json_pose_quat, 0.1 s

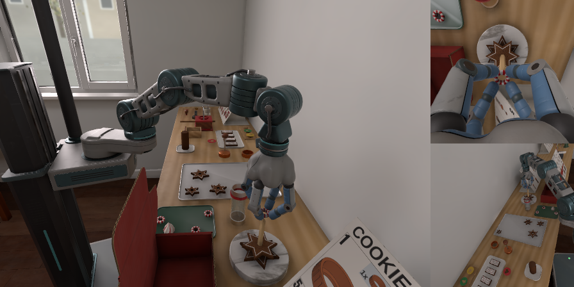R 460 -535 172, 0 0 -100, 48 -87 0, 24, tips 0 -21 157, 21 0 157, 0 22 156, -22 0 157. Base. Camera 190 -887 540, 33 85 -42, 93 -35 2
{"arm": {"position": [0.460, -0.535, 0.172], "rotation": [0.001, -0.968, -0.250, 0.000], "gripper": 0.024, "thumb": [0.000, -0.021, 0.157], "index": [0.021, 0.000, 0.157], "middle": [0.000, 0.022, 0.156], "ring": [-0.022, 0.000, 0.157]}, "base": [0.000, 0.000, 0.000]}

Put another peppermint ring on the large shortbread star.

{"arm": {"position": [0.461, -0.535, 0.167], "rotation": [0.000, -0.968, -0.250, -0.001], "gripper": 0.009, "thumb": [0.000, -0.019, 0.156], "index": [0.017, 0.000, 0.155], "middle": [0.000, 0.019, 0.155], "ring": [-0.019, 0.000, 0.155]}}
